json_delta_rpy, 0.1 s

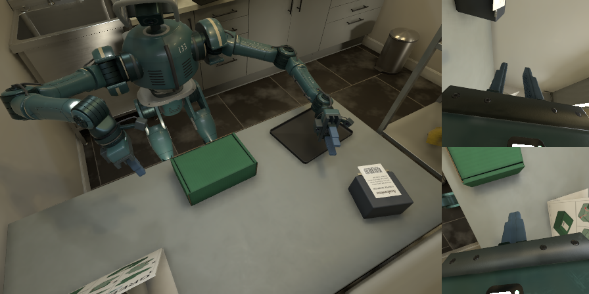R 521 -242 975, 25 20 -95, 97 -6 25, 0. L 696 317 927, 85 -52 0, 0 0 100, 30. Base. Camera 998 -201 1542, -59 26 -76, 46 89 -5

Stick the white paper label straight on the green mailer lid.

{"base": {"forward": 2.0, "left": 11.9, "turn_left": 0.0}}
